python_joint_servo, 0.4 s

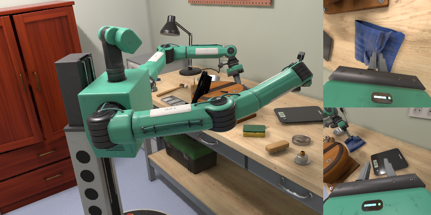R joints 94 -3 -82 40 -47 57 -56, 763 208 1031, 4 86 -50, 100 -5 0, 40. L joints -40 98 36 80 119 -76 23, 542 628 882, 21 -34 -91, -47 78 -40, 6. Torso joints 494. Camera 521 -1220 1536, -22 90 -38, 98 19 -11
right.servo_j([1.644, -0.054, -1.429, 0.690, -0.824, 1.001, -0.974])
right.gripper.move(0.040)
left.servo_j([-0.706, 1.717, 0.629, 1.395, 2.073, -1.326, 0.397])
left.gripper.move(0.006)
torso.move(0.494)

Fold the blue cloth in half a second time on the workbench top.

left.servo_j([-0.707, 1.719, 0.628, 1.396, 2.075, -1.325, 0.399])
left.gripper.move(0.007)
